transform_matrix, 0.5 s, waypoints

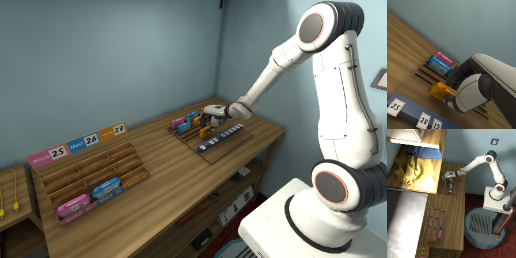R 684 -92 900, 26 3 -96, 96 12 26, 18, tips 21 45 177, 34 84 178, 9 86 177, -14 60 80, -31 60 72. Base. Camera 56 459 1493, 65 -48 -59, -57 -82 4
matrix: -0.118 0.958 0.261 0.684 0.993 0.116 0.026 -0.092 -0.006 0.262 -0.965 0.900; gripper: 0.018; thumb: 0.021 0.045 0.177; index: 0.034 0.084 0.178; middle: 0.009 0.086 0.177; ring: -0.014 0.060 0.080; little: -0.031 0.060 0.072
base: 0.000 0.000 0.000

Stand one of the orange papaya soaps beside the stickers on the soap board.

matrix: -0.120 0.971 0.208 0.679 0.993 0.119 0.018 -0.061 -0.008 0.209 -0.978 0.880; gripper: 0.022; thumb: 0.021 0.043 0.177; index: 0.034 0.086 0.178; middle: 0.009 0.087 0.177; ring: -0.014 0.060 0.079
